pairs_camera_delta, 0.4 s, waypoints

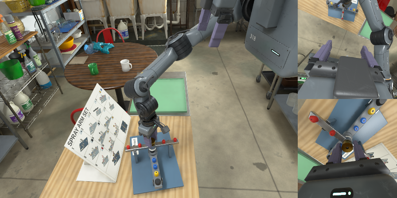R 11 187 869, 9 77 63, -52 58 -63, 38. L 182 -199 593, -9 70 71, -14 -71 69, 94. Base. Camera 1687, -8 -77 -63

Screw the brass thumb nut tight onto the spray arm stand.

R: position x=+0 y=+0 z=+0 rotation rx=-0.4 ry=-3.3 rz=-2.8 grip=+8 | L: position x=+0 y=+0 z=+0 | base forward=+0 left=+0 turn_left=+0.0
